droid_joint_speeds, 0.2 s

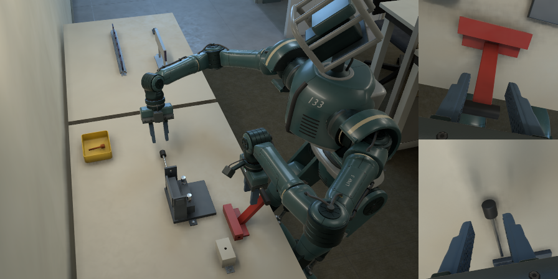R joints 63 55 -62 89 89 -86 123, 499 -285 71, 2 29 -96, -100 8 0, 36. L joints 92 40 -91 129 -89 90 -95, 327 114 126, 0 0 -100, -8 -100 0, 44. Torso joints 302. Base. Camera 746 875 1077, -27 -71 -65, -94 34 1

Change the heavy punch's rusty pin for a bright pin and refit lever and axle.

[-0.08, -0.04, -0.03, 0.01, -0.06, 0.09, 0.05, 0.68, -0.13, 0.01, -0.10, 0.00, -0.19, -0.08, 0.00, 0.60, -0.001, 0.000, 0.000, 0.00]
